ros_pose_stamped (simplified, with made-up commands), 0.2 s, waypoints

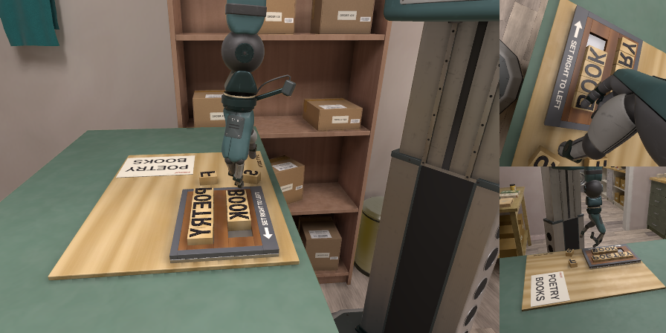R 378 -201 82, -43 -37 -82, 71 42 -57, 39, tips 15 9 125, 15 84 125, 6 43 74. Base. Camera 734 325 359, -52 -76 -39, -82 57 0
pose: {position: {x: 0.3785, y: -0.2007, z: 0.0820}, orientation: {x: -0.457, y: -0.837, z: 0.281, w: 0.106}}
gripper: {position: 0.0393}
thumb: {thumb_x: 0.0146, thumb_y: 0.0092, thumb_z: 0.1246}
index: {index_x: 0.0147, index_y: 0.0837, index_z: 0.1253}
middle: {middle_x: 0.0063, middle_y: 0.0433, middle_z: 0.0738}
base: {forward: 0.0000, left: 0.0000, turn_left: 0.000}

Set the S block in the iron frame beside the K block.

pose: {position: {x: 0.3557, y: -0.2336, z: 0.0720}, orientation: {x: -0.721, y: -0.661, z: 0.193, w: 0.079}}
gripper: {position: 0.0394}
thumb: {thumb_x: 0.0146, thumb_y: 0.0086, thumb_z: 0.1246}
index: {index_x: 0.0148, index_y: 0.0839, index_z: 0.1253}
middle: {middle_x: 0.0063, middle_y: 0.0436, middle_z: 0.0724}
base: {forward: 0.0007, left: 0.0000, turn_left: 0.000}
